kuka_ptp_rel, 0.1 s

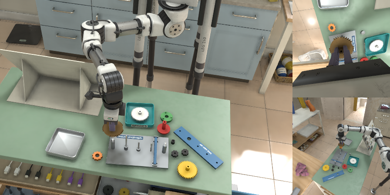R joints 59 94 -81 93 94 -99 -65, 766 -117 1020, 0 -1 -100, -99 -17 0, 15. Torso joints 674. Base. Camera 1537 120 2008, -69 -11 -72, -21 98 6

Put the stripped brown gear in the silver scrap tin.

PTP_REL {A1 -0.04, A2 -0.01, A3 -0.02, A4 -0.05, A5 -0.01, A6 0.00, A7 -0.02}
GRIP(0.0)
SET_base({forward 1.4, left -5.3, turn_left 0.01})
